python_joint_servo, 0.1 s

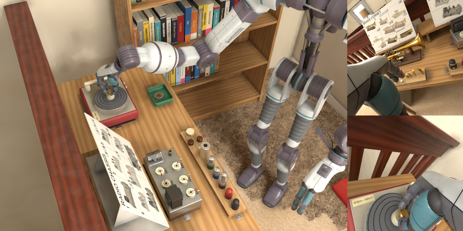R joints 28 25 11 92 -12 -97 55, 643 -610 142, 2 1 -100, 26 -97 -1, 14, tips 20 38 153, 34 73 154, 9 72 154. L joints 61 78 -71 125 43 -58 58, 556 356 213, 0 0 -100, -100 0 0, 119, tips 21 14 152, 30 -130 154, 6 -130 154. Torso joints 569. Base. Camera 1369 478 1404, -48 -45 -75, -68 73 0
right.servo_j([0.485, 0.434, 0.198, 1.609, -0.202, -1.702, 0.952])
right.gripper.move(0.014)
right.move_thumb(0.020, 0.038, 0.153)
right.move_index(0.034, 0.073, 0.154)
right.move_middle(0.009, 0.072, 0.154)
left.servo_j([1.063, 1.358, -1.234, 2.184, 0.757, -1.020, 1.021])
left.gripper.move(0.119)
left.move_thumb(0.021, 0.014, 0.152)
left.move_index(0.030, -0.130, 0.154)
left.move_middle(0.006, -0.130, 0.154)
torso.move(0.569)
base.move(0.000, 0.000, 0.000)

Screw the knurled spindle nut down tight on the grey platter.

right.servo_j([0.621, 0.354, 0.186, 1.444, -0.463, -1.909, 1.291])
right.gripper.move(0.000)
right.move_thumb(0.023, 0.053, 0.149)
right.move_index(0.032, 0.067, 0.152)
right.move_middle(0.009, 0.066, 0.152)
left.servo_j([1.062, 1.355, -1.236, 2.181, 0.758, -1.020, 1.020])
